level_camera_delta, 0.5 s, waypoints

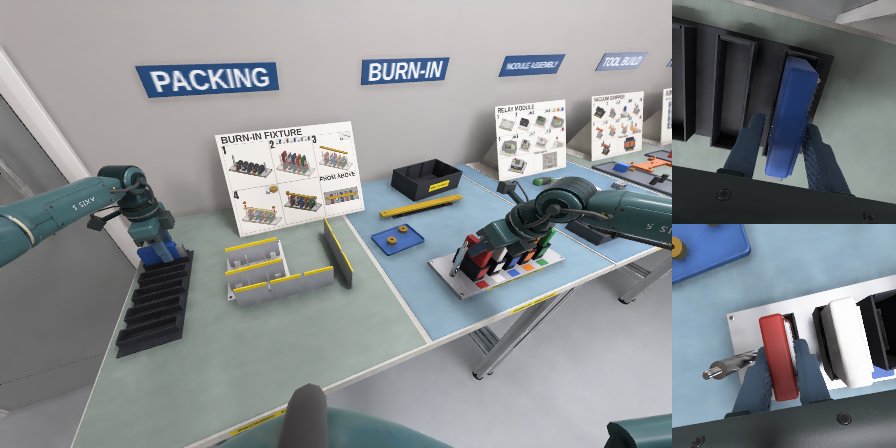R 338 395 405, -15 91 38, 94 0 35, 21. L -439 442 446, 1 100 1, -34 0 94, 36. Base. Camera 483, 0 62 79, 100 0 0

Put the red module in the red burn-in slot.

R500500500500500500514 L500499500500500501472
